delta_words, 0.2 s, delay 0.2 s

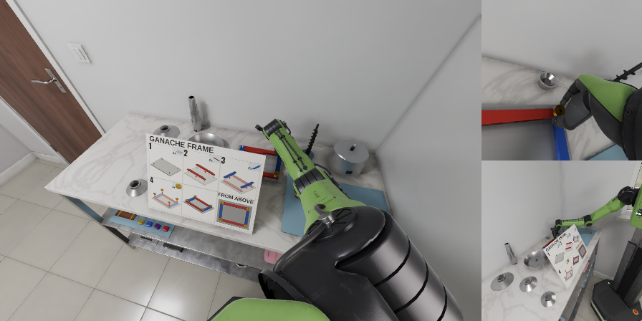R 192 650 644, 0 100 0, 73 0 68, 16, tips 18 27 125, 15 70 125, 7 45 70, -10 42 62. Base. Head -38 48. Camera 690, 0 74 67, 100 0 0

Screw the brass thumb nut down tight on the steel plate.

R right 0 tipaway 0 close 9t480507499i517493499m500500500r500500499 B500500500
